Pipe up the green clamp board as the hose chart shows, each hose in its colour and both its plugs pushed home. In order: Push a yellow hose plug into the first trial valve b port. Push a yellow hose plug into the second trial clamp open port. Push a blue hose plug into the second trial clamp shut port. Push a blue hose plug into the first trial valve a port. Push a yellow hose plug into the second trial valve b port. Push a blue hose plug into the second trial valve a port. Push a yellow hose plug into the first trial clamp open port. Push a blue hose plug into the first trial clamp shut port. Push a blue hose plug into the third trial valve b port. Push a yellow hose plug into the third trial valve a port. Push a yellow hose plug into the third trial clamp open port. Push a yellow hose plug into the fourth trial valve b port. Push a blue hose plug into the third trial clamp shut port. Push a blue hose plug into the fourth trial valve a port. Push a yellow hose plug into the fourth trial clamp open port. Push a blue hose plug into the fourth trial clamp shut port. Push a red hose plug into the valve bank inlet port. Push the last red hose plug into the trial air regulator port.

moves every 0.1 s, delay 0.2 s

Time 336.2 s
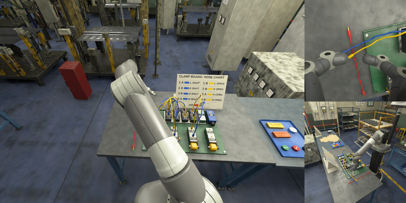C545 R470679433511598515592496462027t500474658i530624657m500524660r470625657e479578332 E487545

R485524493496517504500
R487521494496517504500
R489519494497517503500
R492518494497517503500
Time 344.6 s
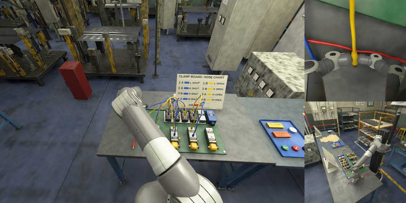C545 R467726417495600495515495401006t500483657i530613666m500513659r470610669e475601340 E487545

R500469500502498497500i500492505r500494503
R501459499502497494500i500492505r500494503
R501452499502496492500i500492504r500494503
R502450499502494490500r500494503
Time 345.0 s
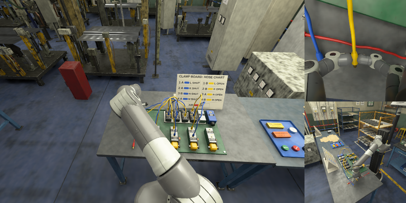C545 R467716417499600497517497402006t500483657i530603672m500513659r470603673e473593335 E487545

R504448499502493489500
R505447498502493489500i500498501r500496501
R506448498503492489500
R507449499503491488500
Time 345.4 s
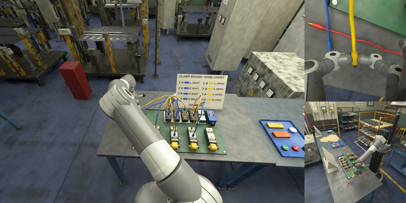C545 R468697417511599500524498403006t500483657i530596676m500513659r470597675e470585328 E487545

R509449499503490488500
R511449499504489489500
R515450499504488490500
R519451499504487491500
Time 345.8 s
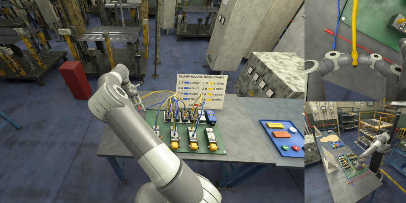C545 R472671417528596509539498408006t500483657i530595676m500512659r470594676e467572316 E487545

R523454499503485493500
R527456499503484495500
R532461499502483497500
R535467500500482499500e533464487
